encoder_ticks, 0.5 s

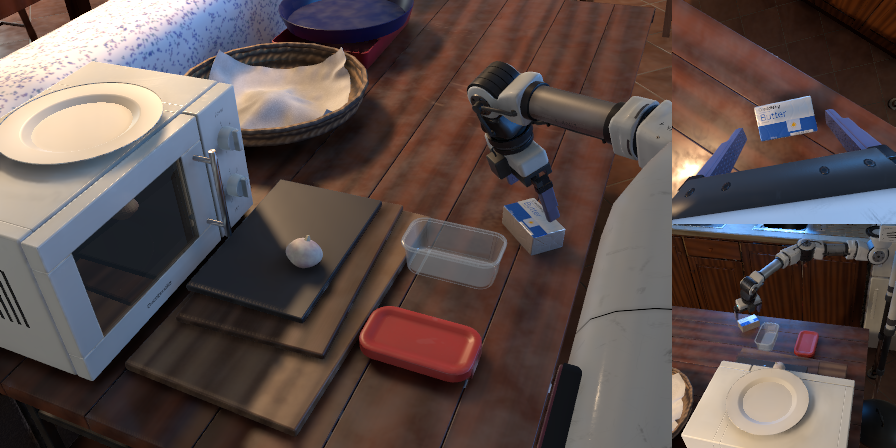R joints -13 98 -105 52 -95 91 110, 827 357 869, 24 -28 -93, -72 -69 2, 110. Torso joints 594. Camera -158 212 1561, 70 37 -61, 42 -91 -6
1899,3158,851,2641,972,3086,3300,110,594

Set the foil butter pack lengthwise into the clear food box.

1902,3113,830,2630,952,3044,3308,110,594
